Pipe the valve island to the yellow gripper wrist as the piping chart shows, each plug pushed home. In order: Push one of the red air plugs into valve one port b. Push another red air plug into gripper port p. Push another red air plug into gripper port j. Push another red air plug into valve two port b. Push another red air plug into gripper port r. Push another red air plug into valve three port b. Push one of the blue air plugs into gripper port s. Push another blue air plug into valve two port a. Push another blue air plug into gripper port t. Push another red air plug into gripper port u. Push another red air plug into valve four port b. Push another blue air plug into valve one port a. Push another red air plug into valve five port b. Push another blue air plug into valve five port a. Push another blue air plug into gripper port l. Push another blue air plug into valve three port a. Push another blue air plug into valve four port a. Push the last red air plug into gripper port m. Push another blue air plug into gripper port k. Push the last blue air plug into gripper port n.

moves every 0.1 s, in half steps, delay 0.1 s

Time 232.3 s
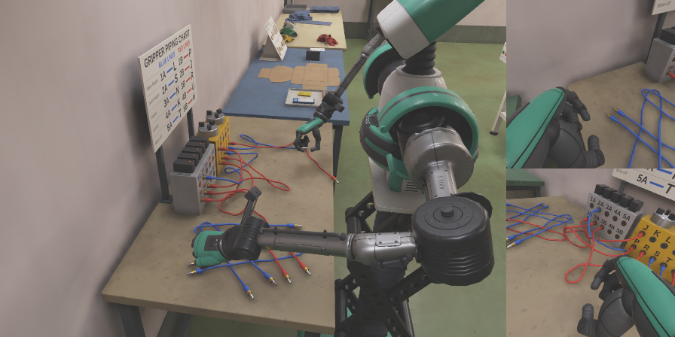C532 R549677562499592462402492483013t517527607i518567608m507544574r490540566l479539560e622569599 L480660416511587548598500478013t518473606i517433608m506457574r490460566l478461559e568590350

R422508489505530493500
R431510483502530487500e482552514
R444510475496530482500e484558511
R462508463491526473500e487562509
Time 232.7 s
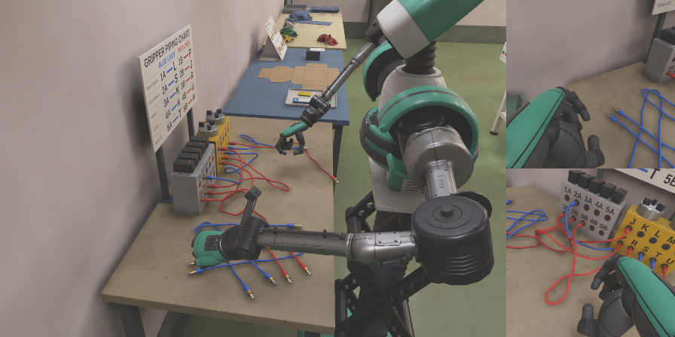C532 R535680559500593463400501504013t517527607i518567608m507544574r490540566l479539560e617579602 L480660416511587548597500478013t518473606i517433608m506457574r490460566l478461559e568590350

R478502453487522468500
R496494442480514461500
R514482430471506457500
R529466421465498456500e501560496
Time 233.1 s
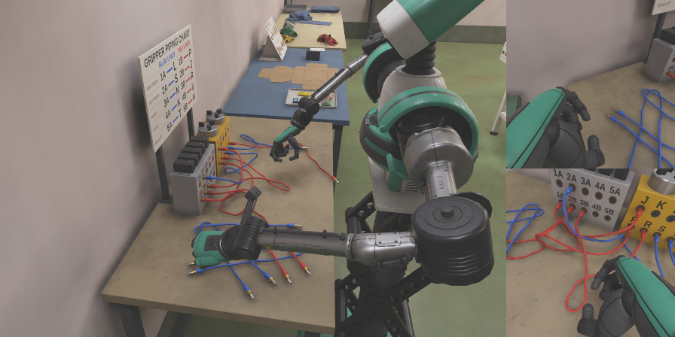C532 R534678546520584449405530513013t517527607i518567608m507544574r490540566l479539560e616593603 L480660416511587548597500478013t518473606i517433608m506457574r490460566l478461559e568590350

R533448422462484463500e508570490
R520444455475464489500e517584482
R492454510498448521500e522592475
R480474555516446540500e526594466
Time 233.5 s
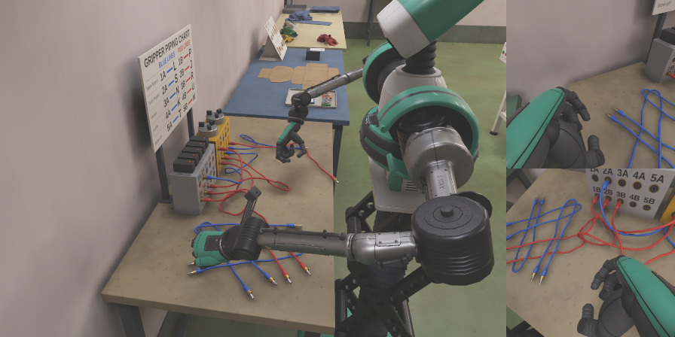C532 R537667539539576448408535482013t517527607i518567608m507544574r490540566l479539560e619609599 L480660416511587548598500478013t518473606i517433608m506457574r490460566l478461559e568590350

R481484579525452542500e531588459
R496494593526458538500e532580455
R516502599525464532500e536574448
R539514580515472522500e543570440
